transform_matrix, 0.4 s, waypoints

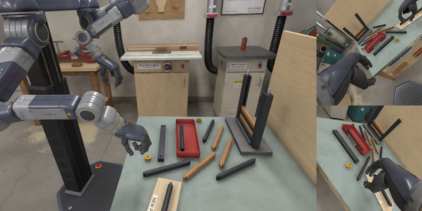R 476 -309 128, 1 0 -100, 85 53 0, 21, tips 15 29 124, 24 64 125, 7 65 125, -10 40 66, -21 39 60. L 254 2 248, -1 1 -100, -100 0 1, 33, tips 15 -23 124, 23 -71 125, 6 -70 125, -10 -41 66, -22 -39 59. Base. Camera 680 -789 578, -21 86 -47, 97 23 -3
right matrix: -0.534 0.845 0.006 0.476 0.845 0.534 -0.005 -0.309 -0.007 0.003 -1.000 0.128; gripper: 0.021; thumb: 0.015 0.029 0.124; index: 0.024 0.064 0.125; middle: 0.007 0.065 0.125; ring: -0.010 0.040 0.066; little: -0.021 0.039 0.060
left matrix: 0.005 -1.000 -0.006 0.254 -1.000 -0.005 0.006 0.002 -0.006 0.006 -1.000 0.248; gripper: 0.033; thumb: 0.015 -0.023 0.124; index: 0.023 -0.071 0.125; middle: 0.006 -0.070 0.125; ring: -0.010 -0.041 0.066; little: -0.022 -0.039 0.059
base: 0.000 0.000 0.000

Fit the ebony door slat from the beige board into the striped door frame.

right matrix: -0.534 0.846 0.006 0.476 0.846 0.534 -0.006 -0.308 -0.008 0.002 -1.000 0.129
left matrix: 0.004 -1.000 -0.005 0.254 -1.000 -0.004 0.003 0.003 -0.003 0.005 -1.000 0.248; gripper: 0.034; ring: -0.010 -0.041 0.065
base: 0.001 -0.013 0.010
